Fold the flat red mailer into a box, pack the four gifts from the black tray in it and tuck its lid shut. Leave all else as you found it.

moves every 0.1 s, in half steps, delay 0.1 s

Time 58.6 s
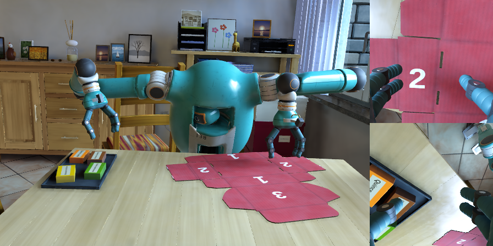C515 R429589550531594484565492576079t500452645i512547647m488547647e392563626 L586595527502600492404500474078t500548646i512452647m488452647e653535563

R534532461488468487500e511558457
R543532457486464488500e514556451
R552528456485462489500e518554443
R560524453483460490500e522550438
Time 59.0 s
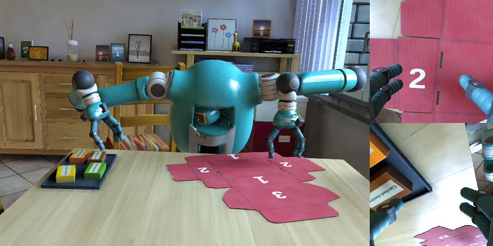C515 R437595541543589485542495590079t500452645i512547647m488547647e394575617 L586595527502600492404500474078t500548646i512452647m488452647e653535563

R567522452483458490500e524542434
R574518452481456491500e528536429
R582512453480454492500e533532425
R588506454481452494500e536524420
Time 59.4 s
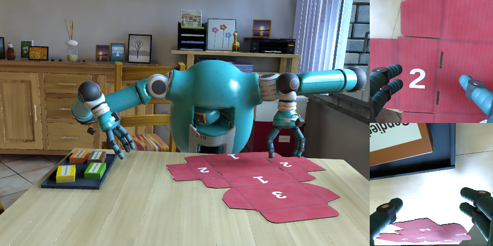C515 R455600530554583491506507600079t500452645i512547647m488547647e401586598 L586595527502600492404500474078t500548646i512452647m488452647e653535563

R590504458480452497500
R594500460479452498500
R598494465477450499500
R597490470477450502500e546490420
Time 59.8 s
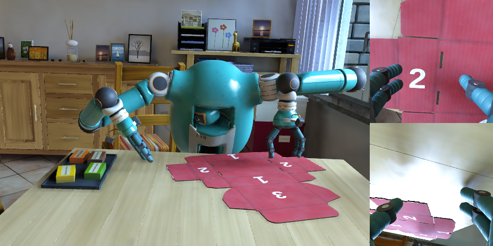C515 R476600521557582500470521593079t500452645i512547647m488547647e411588579 L586595527502600492404500474078t500548646i512452647m488452647e653535563

R595486474478450503500e546480423
R593484478476450505500e550476425
R592484484476452507500e552472428
R587484487477452509500e551464434
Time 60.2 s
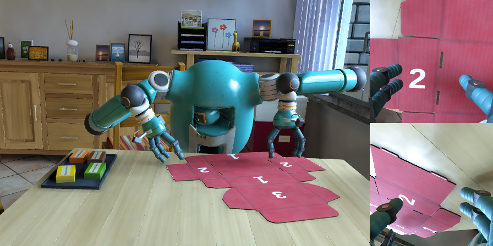C515 R496597517552585506437533570079t500452645i512547647m488547647e422583563 L586595527502600492404500474078t500548646i512452647m488452647e653535563

R582484491478454511500e552458438
R575484495478456511500e552456446
R568484496478456513500e551454451
R559486497479458515500e547450456
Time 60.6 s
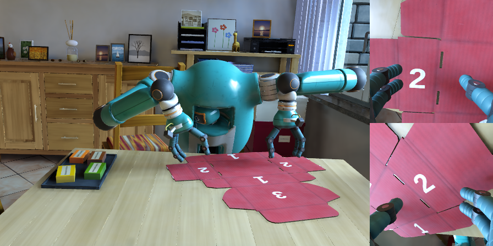C515 R512594515542590508415536539079t500452645i512547647m488547647e434573551 L586595527502600492404500474078t500548646i512452647m488452647e653535563

R552490497480462517500e546452462
R545492497482464516500e541450468
R537492496483466517500e536448474
R528494495483470517500e532446480
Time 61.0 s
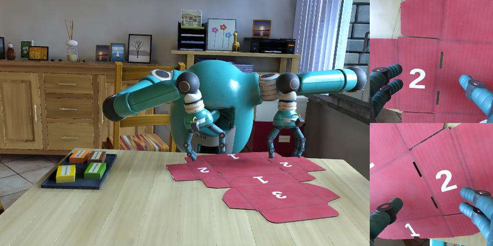C515 R522592515528596505404527509079t500452645i512547647m488547647e443562543 L586595527502600492404500474078t500548646i512452647m488452647e653535563

R523496494486474518500e528452485
R517496493487476517500e530456486
R513496493489478515500e525460490
R509496491489482515500e520462493
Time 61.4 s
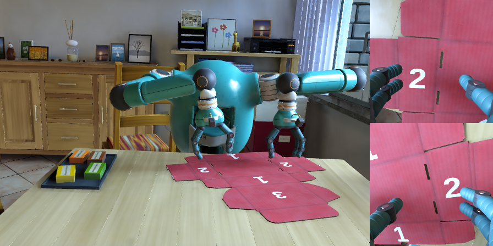C515 R526591513515599499402515489079t500452645i512547647m488547647e450552540 L586595527502600492404500474078t500548646i512452647m488452647e653535563

R506496491490484514500e523466494
R504496492492486513500e519468496
R503496493493488510500e513474498
R501498494494490509500
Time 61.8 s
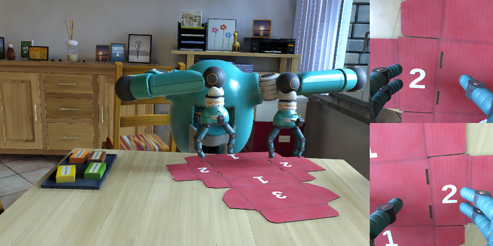C515 R526590511506600494403504477079t500452645i512547647m488547647e454546539 L586595527502600492404500474078t500548646i512452647m488452647e653535563

R499498496496494505500e509484499
R499498496498496504500
hold
R500500500498498501500
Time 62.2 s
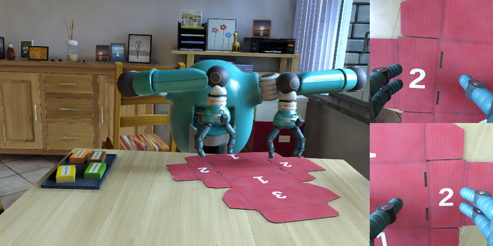C515 R526590510502600492403500474079t500452645i512547647m488547647e455543539 L586595527502600492404500474078t500548646i512452647m488452647e653535563

hold
hold
hold
R500518500 L500512500
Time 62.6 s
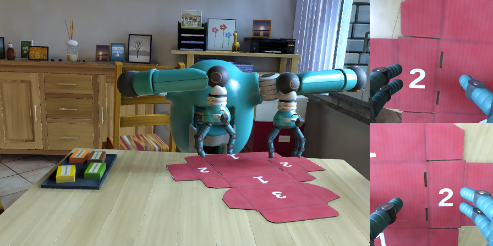C515 R526590510502600491404500473079t500452645i512547647m488547647e455543539 L586595527502600492404500474078t500548646i512452647m488452647e653535563

R500538500 L501524502
R501550502 L501530502
R501550502 L500532500500498500500
R500542500 L500526500
